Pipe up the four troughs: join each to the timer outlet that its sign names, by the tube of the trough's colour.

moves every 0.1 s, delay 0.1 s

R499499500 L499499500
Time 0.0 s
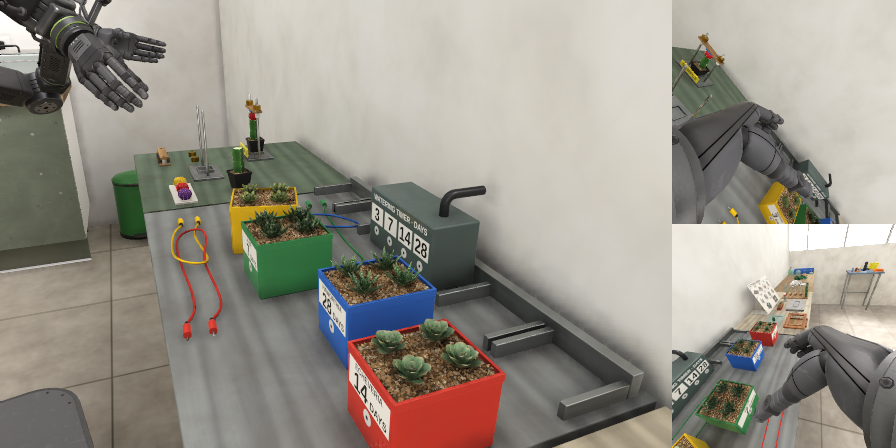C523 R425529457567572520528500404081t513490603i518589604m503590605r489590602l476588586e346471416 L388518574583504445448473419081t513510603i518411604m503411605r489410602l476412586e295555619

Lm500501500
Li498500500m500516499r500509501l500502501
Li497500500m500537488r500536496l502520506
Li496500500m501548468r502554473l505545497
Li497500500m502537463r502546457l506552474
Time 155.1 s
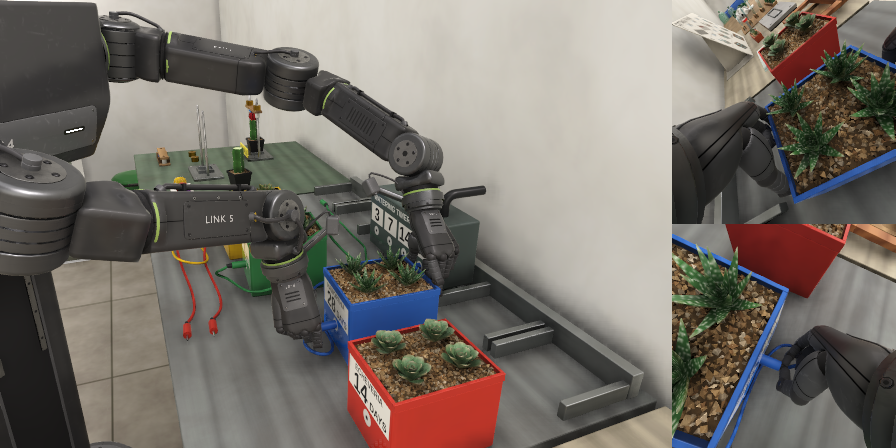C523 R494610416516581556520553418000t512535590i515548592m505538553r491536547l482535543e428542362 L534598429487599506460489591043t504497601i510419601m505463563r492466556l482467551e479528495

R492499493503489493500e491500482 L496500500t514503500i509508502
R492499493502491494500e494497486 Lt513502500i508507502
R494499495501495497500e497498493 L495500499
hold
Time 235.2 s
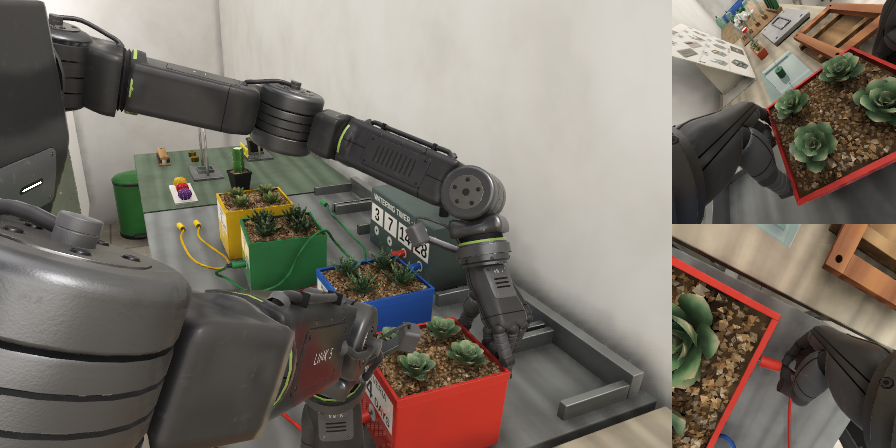C523 R504610368496560580507580441000t511535590i515547592m506538553r492537547l482535543e472528290 L545598382487599506461490592044t504498600i510419601m505464563r492466555l482467550e482536441

R511495505500501500500 L488505496t515501500i506504501
R512495505 Lt516501500i507505501
R511495504
R508497502502500494500 L491504496t518502501i508506502
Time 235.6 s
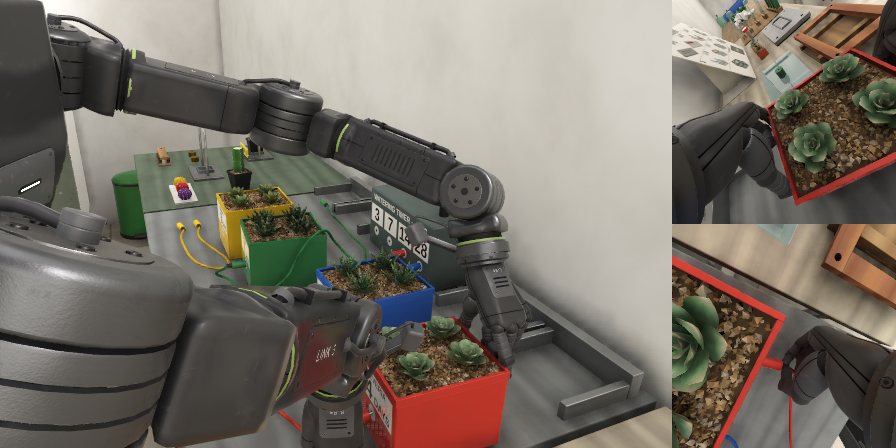C523 R504610369496560580505580440000t510537589i515549592m506538553r492537547l482535543e473528291 L545598382487599506461490591044t504497600i510419601m505464563r492466555l482467550e482536441

R501499498503499490500t510520482i508469474 L494503497
R495500495505500485500 L495502498t519502501i508506502
R491501494505501483500e489511479 L495501498t519501500i509506502
R491500495505501487500e489517483
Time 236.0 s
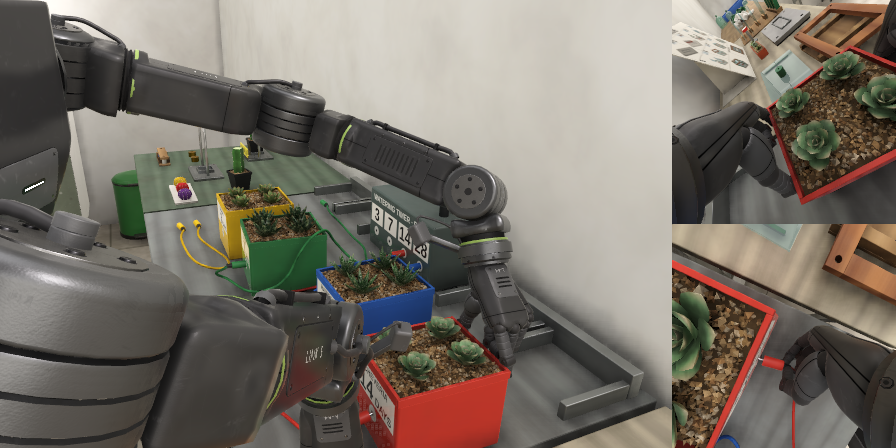C523 R504610368504557582514581443000t509537588i515549592m506538553r492537547l482535543e472528288 L546598383487599506461490592044t509499601i512421602m505464563r492466555l482467550e482536440

Re491516488 Lt514500499i506505501
R497499499502500497500
Re496509497 Lt509499499i504504500
Li504503500
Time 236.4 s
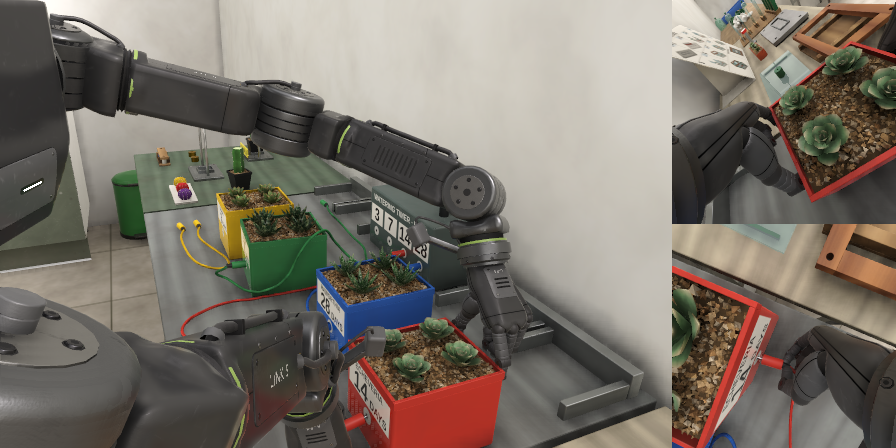C523 R503610368509554584520581445000t510537588i515549592m506538553r492537547l482535543e469532283 L545598383488599506462490592045t515500601i516423603m505464563r492466555l482467550e482536441

Lt507498499i503502500
R500499499500500499500 L495499497t506498500
Li502501501
Lt505498500i502501501
R499499499 Lt503498500i501501501
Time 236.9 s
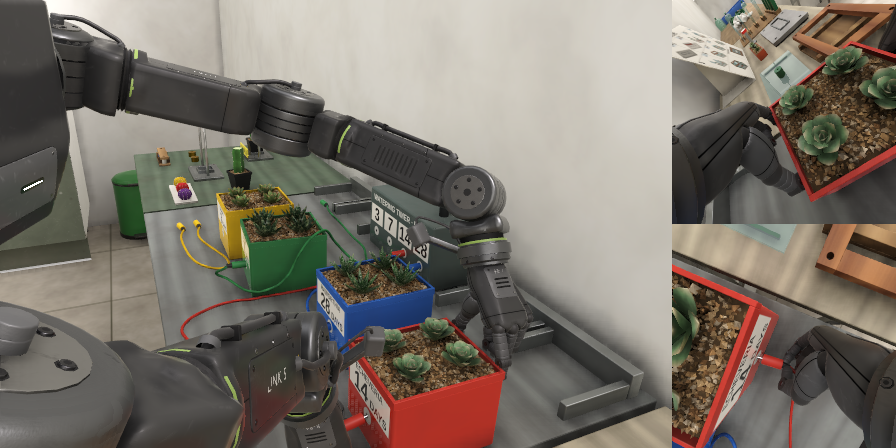C523 R503610368509554584520581445000t510537588i515549592m506538553r492537547l482535543e468534282 L546598383488599506462490592044t515500601i516422602m505464563r492466555l482467550e482536440

Li501502500
R502498502500501501500 L494500497t502499500i501502500
R505497504499503503500 L493501496t501499500i500502500
R508496506498504504500 L492501496t501499500i500501500
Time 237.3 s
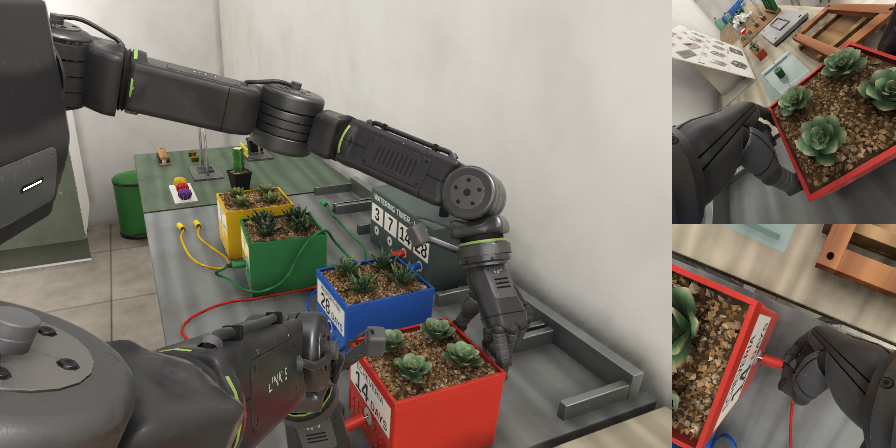C523 R503610368509554583519581445000t510537588i515549592m506538553r492537547l482535543e468534283 L545598382488599506462490592044t513499601i514422602m505464563r492466555l482467550e482536440

R509495506498504504500 L491502496t501499500i501501500
R510495506499503504500 L491502497t503499500
R511494507499503503500 L490503496t505500500
R511494507499502503500 L489503496i505502501
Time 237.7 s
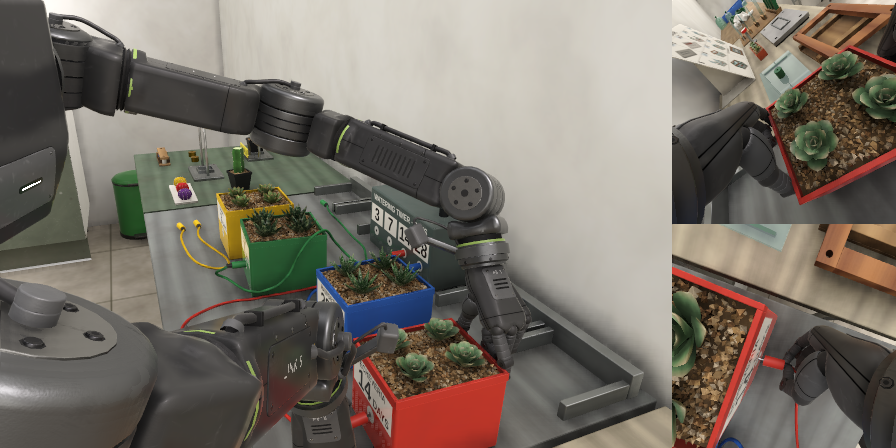C523 R504610369510557581510581442000t509537587i515550592m506538553r492537547l482535543e470533286 L545598382488599506461490592043t506498601i510420601m505464563r492466555l482467550e482536441

R512493507499502502500 L487503496i506503501
L487504496t510502501
R513493506500501500500 Lt511502501i507505502
R513494506t511518486 L488505496t512503501
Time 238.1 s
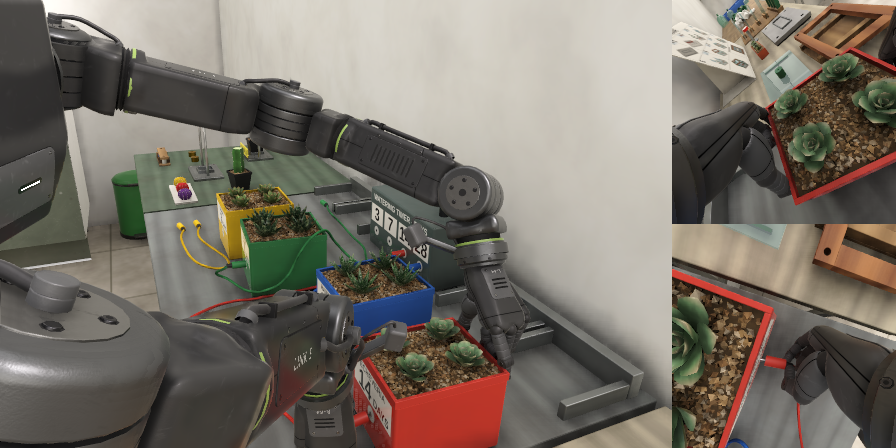C523 R504610369510559580505580440000t508540586i515552592m506538553r492537547l482535543e470533288 L544598382487599506460489591043t503497600i510419601m505464563r492466555l482467550e482536441

Lt514503501i508506502
R508496503502497495500 L490504497t515503501
R503497500503494491500 L493504498t516503501i509507502
R499499497504492489500 L495503499i509507502
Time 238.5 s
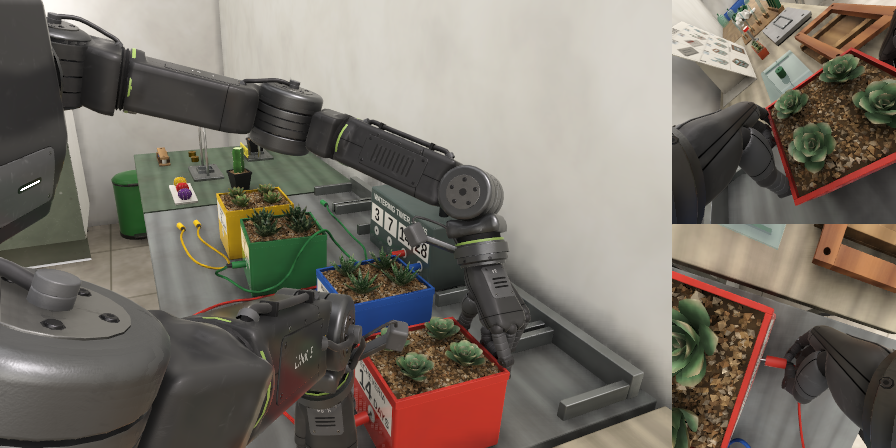C523 R505610370511558581505581441000t508540587i515552592m506538553r492537547l482535543e471533288 L545598382487599506460490591043t503497601i510420601m505464563r492466555l482467550e482536441

R495500496504491489500 L496502499t517504500
R494499496503493492500e492509488 L495501498t516503500i510507502
Re493510492 L494500497t514502500
Rt506515489
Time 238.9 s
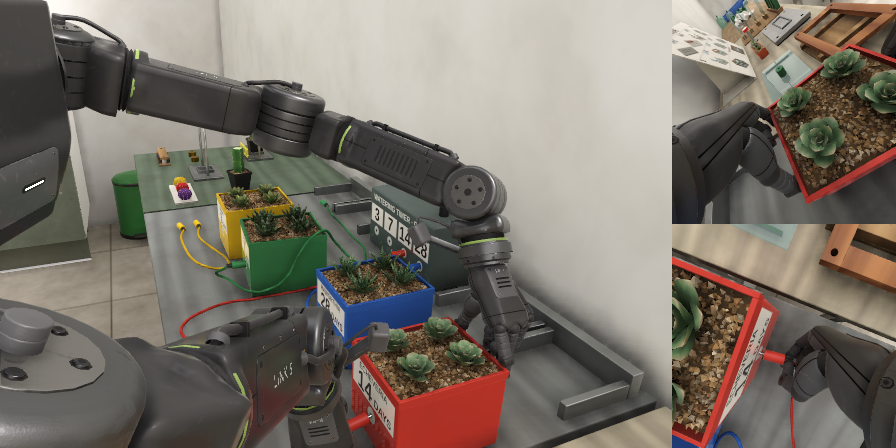C523 R503610370509554584519582445000t513543582i516542591m506538553r492536547l482535543e468535284 L546598383487599505461490592045t513501601i514423602m505464563r492466555l482467550e482536441

R501499496t505513494e496508497 L494500496501502499500i506504501
Ri506478476m500499500e497506498 Lt505500499
R501498498500500499500 Lt504500499i505502500
Lt503500499i504502500
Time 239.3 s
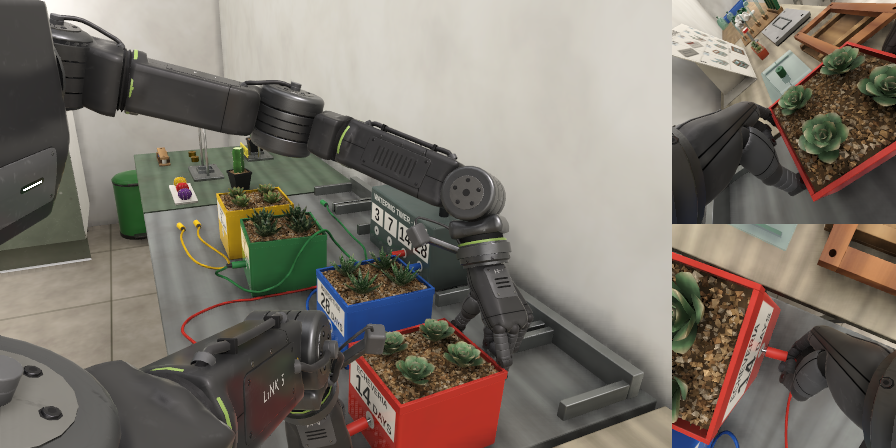C523 R503610369509554584519582446000t513544581i516540591m505539553r492536547l482535543e466538282 L546598382488599505461490592045t516501601i515424603m505464563r492466555l482467550e482536441

Lt502499500i504502500
Rt506513494 Lt501499500i503502501
Ri506479476 Lt501499500i504501501
R499499499t504506499i504485484m500500501r499499501l500500501 Lt500499500
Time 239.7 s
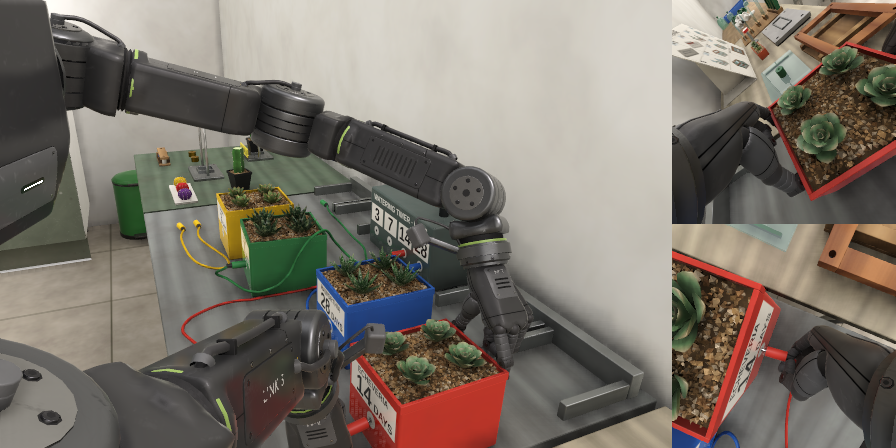C523 R503610369509554584520582445000t513544581i516539591m505538553r492536547l482535543e466538282 L546598382488599505461490592045t515500601i514422602m505464563r492466555l482467550e482536441

R498499500500500500500t502491507i500502496m500499505r500499502l500499503 Lt500499500i504502500
Rt500481509i498515500m500498508r500498507l500499504 Lt500499500
R498499499t500479509i498517500m500499506r500499505 Lt499499500
R498499498500499500500t500481509i498515499m500500504 Lt498499500i503503501
